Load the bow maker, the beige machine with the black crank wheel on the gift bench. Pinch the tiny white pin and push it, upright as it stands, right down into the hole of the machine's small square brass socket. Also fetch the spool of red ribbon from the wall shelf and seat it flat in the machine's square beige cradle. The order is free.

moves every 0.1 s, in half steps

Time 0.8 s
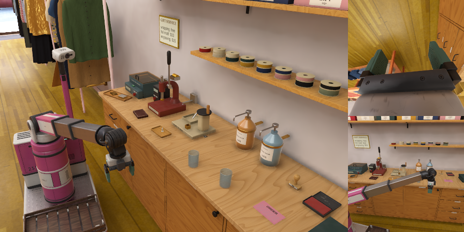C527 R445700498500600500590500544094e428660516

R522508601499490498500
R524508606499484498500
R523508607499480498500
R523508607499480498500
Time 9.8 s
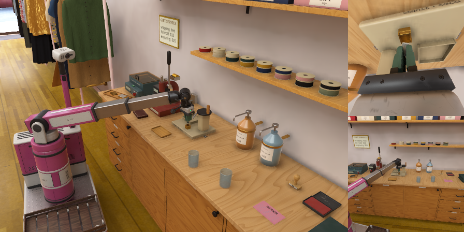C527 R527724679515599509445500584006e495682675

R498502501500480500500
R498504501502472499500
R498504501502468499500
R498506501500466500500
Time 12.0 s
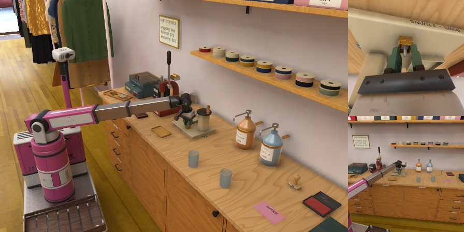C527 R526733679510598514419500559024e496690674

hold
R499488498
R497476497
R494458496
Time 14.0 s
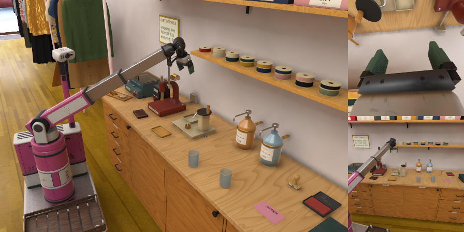C527 R522643702528594521437501578094e487612690

R497390531506510493500
R498390533507510495500
R501390536507510495500
R514396542505508496500
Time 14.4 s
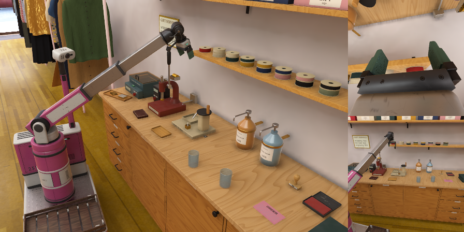C527 R522620710533592522444500583094e486592696

R529402547503506497500
R548420552500504500500
R561436558499500503500
R573456560497500503500
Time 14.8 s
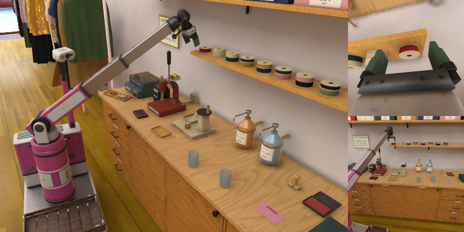C527 R532606720533592521445500584094e495576707

R575472554497500503500
R567486545497500503500
R554492533499500503500
R537494522
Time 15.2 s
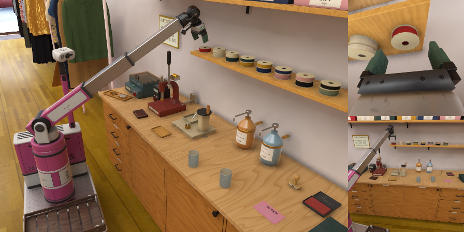C527 R547602731530593519445500584094e510571718

R522496513
R508496503
R500496500
hold
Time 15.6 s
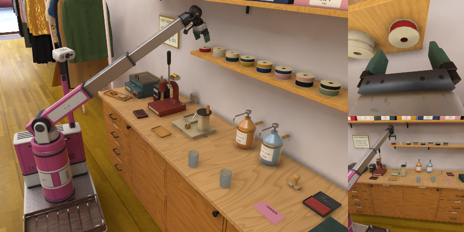C527 R549602733530593519445500584094e513571720

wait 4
R499496496
hold
hold
hold
R501500497
R506506500
R515516505
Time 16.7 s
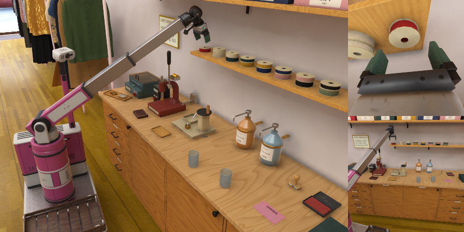C527 R550603733530593519445500584094e514572720

R521524509
R523528508
R519528505
R511528502
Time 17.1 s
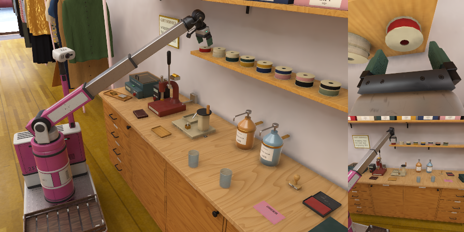C527 R555609735530593519445500584094e519577722

R504526499
R499520498
R497512497
R497504497
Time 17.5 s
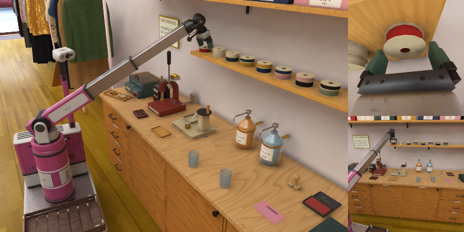C527 R555614735530593519445500584094e519582722

hold
hold
R499496498500500500493
hold
hold
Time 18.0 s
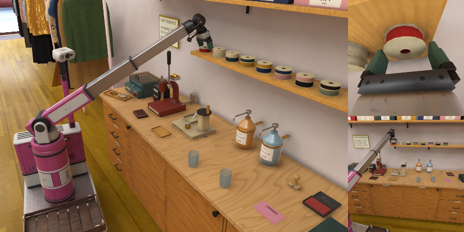C527 R555615735530593519445500584086e519583722

R497496497
R497496497500500500493
hold
R499496498500500500493
hold
R497494497
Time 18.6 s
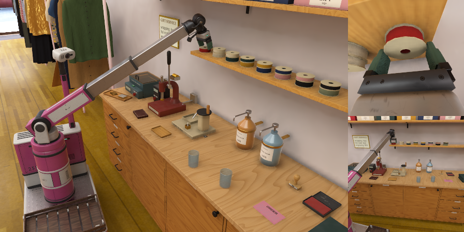C527 R555615735530593519445500584083e519583722

R497488497
R494480496
R487472490
R476470482
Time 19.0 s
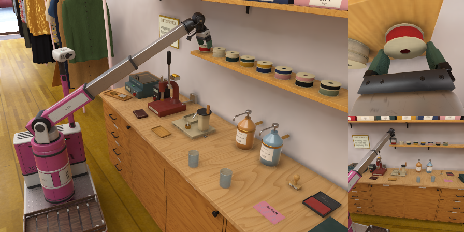C527 R555613735530593519445500584083e518580722

R459476471
R445484464
R428488453
R417490447
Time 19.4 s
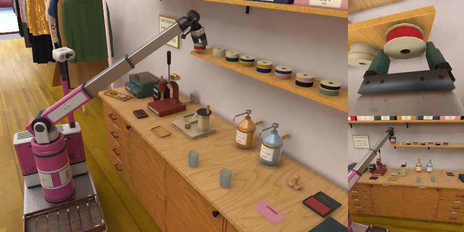C527 R546609729530593519445500584083e508577715

R415500443
R423514446
R439530453
R453546462
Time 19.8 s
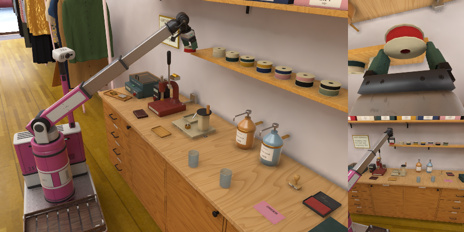C527 R528612717530593519445500584083e492581705

R474568472
R488586479
R501598487
R508602493
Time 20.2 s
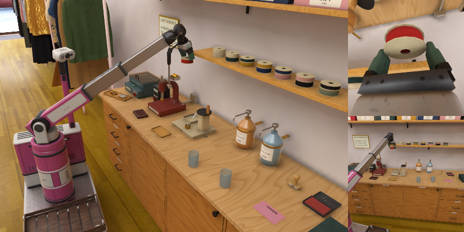C527 R525630712530593519445500584083e489598701

R513604495
R513604495
R513604495
R513604495
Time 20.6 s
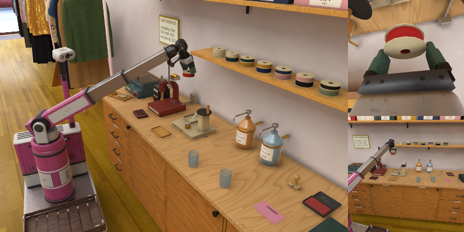C527 R528650712530593519445500584083e491619700

R513602495
R513604495
R511604496
R513602495
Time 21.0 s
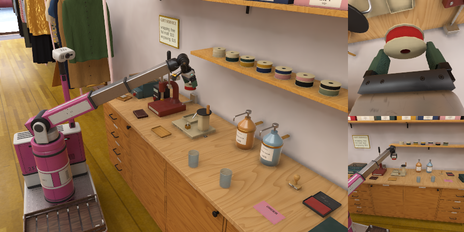C527 R531676711530593519445500584083e493641700

R512602493
R512604493
R511604496
R511602496
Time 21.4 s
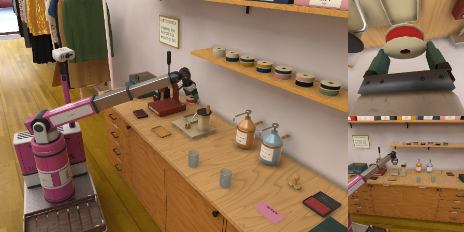C527 R534699711530593519445500584083e495662699

R507598497
R505590496
R501574497
R499558498
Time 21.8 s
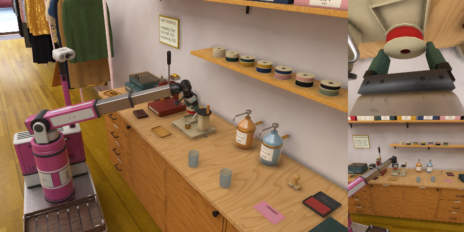C527 R536719710530593519445500584083e496680699

R499536498
R499522498
hold
hold
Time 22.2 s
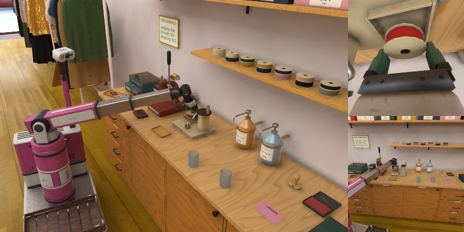C527 R536726710530593519445500584083e496685699

hold
hold
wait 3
R498502501
R498508501
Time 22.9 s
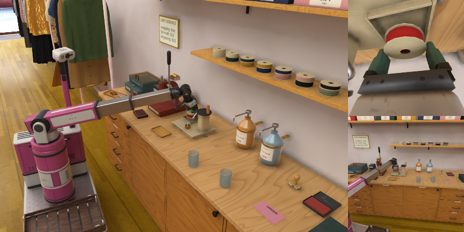C527 R536725710530593519445500584083e496686699

R500514500
R499518498
R499520498
R499518498
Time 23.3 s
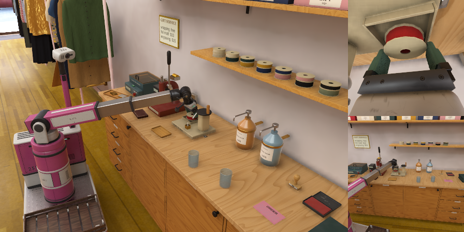C527 R536730711530593519445500584083e496690699

R499514498
R497510499
R497504499
R499500498500500500504
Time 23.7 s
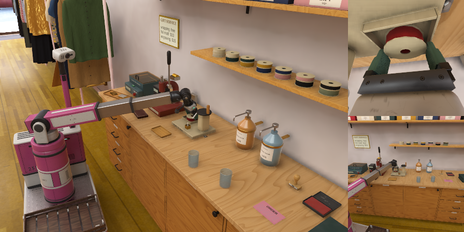C527 R536733711530593519445500584083e496692699

hold
hold
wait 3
R499500498500500500511
hold
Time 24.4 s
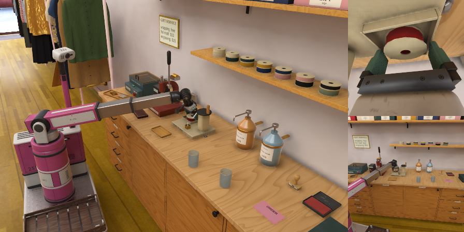C527 R536733711530593519445500584094e496692699

hold
hold
R497492499
R497486499
R497472499
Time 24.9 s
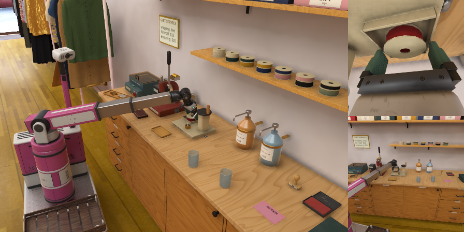C527 R536732711530593519445500584094e496691699

R499456496
R491444493
R480434486
R468430478
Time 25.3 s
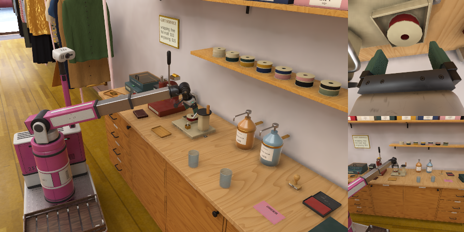C527 R534722709530593519445500584094e495682698

R459430471
R457436472
R463448476
R472462483
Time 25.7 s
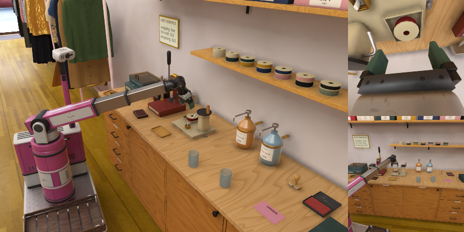C527 R525708703530593519445500584094e487671693

R482474488
R491484493
R496492495
hold
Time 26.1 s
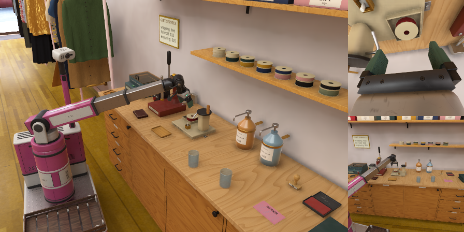C527 R524706702530593519445500584094e485668692

hold
hold
hold
hold
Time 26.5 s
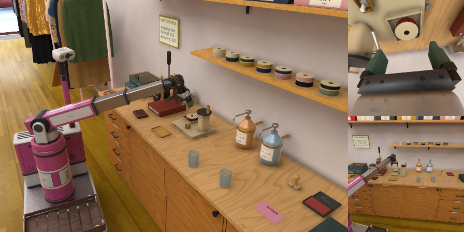C527 R524706702530593519445500584094e485668692

hold
hold
hold
hold
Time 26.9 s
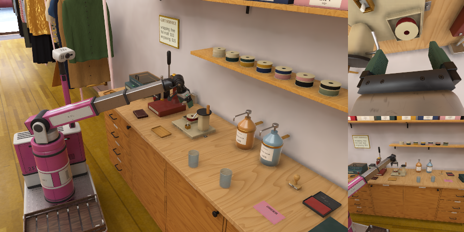C527 R524706702530593519445500584094e485668692

done
